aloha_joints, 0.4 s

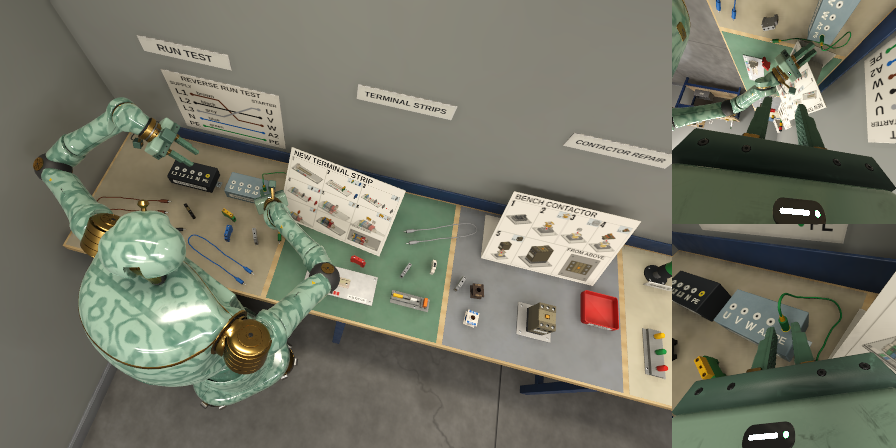R joints 68 10 -94 82 -155 33 -149, 521 138 95, 45 69 -57, 84 -55 0, 21. L joints 43 81 -12 123 -88 90 -56, 378 272 375, 26 -65 -71, 94 34 3, 34. Torso joints 392. Base. Camera 44 -457 1415, 36 21 -91, 58 -82 4
[0.743, 1.410, -0.218, 2.152, -1.528, 1.574, -0.974, 0.31, 1.194, 0.178, -1.635, 1.425, -2.709, 0.577, -2.606, 0.19, 0.392, 0.000, 0.000, 0.000]

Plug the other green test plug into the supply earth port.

[0.827, 1.039, -0.509, 2.025, -1.646, 1.644, -1.194, 0.31, 1.329, 0.400, -1.617, 1.768, -2.651, 0.798, -2.558, 0.27, 0.394, 0.000, 0.000, 0.000]
